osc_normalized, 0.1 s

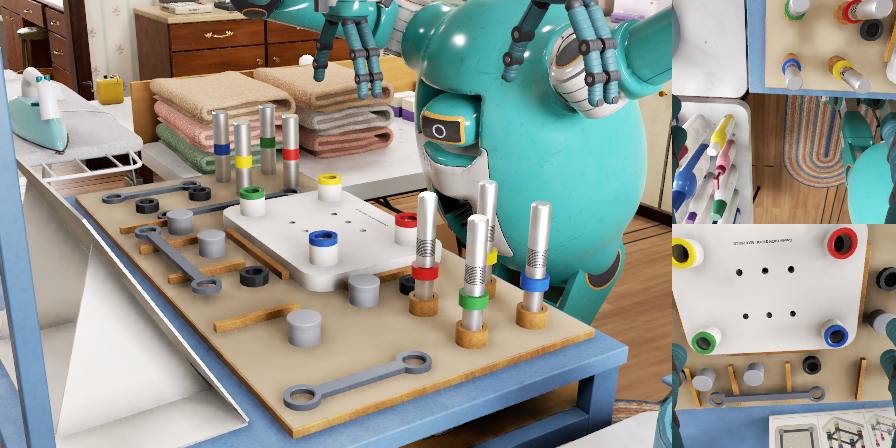R 371 34 278, 0 0 -100, 0 100 0, 126, tips 0 -75 146, 12 74 147, -12 74 147. L 311 404 333, 0 0 -100, 0 -100 0, 126, tips 0 75 145, 12 -74 147, -12 -74 147. Base. Camera 1012 1100 516, -47 -81 -35, -86 51 0

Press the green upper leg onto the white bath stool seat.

[0.000, 0.000, 0.000, 0.000, 0.000, 0.000, -1.00, 0.000, 0.000, 0.000, 0.000, 0.000, 0.000, 0.000, 0.000, 0.000, 0.015, 0.007, -0.018, -0.010, -0.002, 0.007, -1.00, 0.000, 0.000, 0.000, 0.000, 0.000, 0.000, 0.000, 0.000, 0.000, 0.000, 0.000, 0.000]
